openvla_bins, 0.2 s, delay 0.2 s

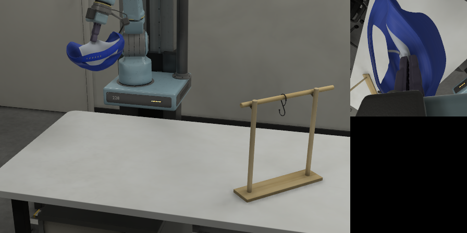R -277 -267 1854, -26 96 5, -47 -17 87, 2. Base. Camera 829, 0 -93 -37

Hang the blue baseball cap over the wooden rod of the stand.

128 128 128 128 128 128 0 128 147 128
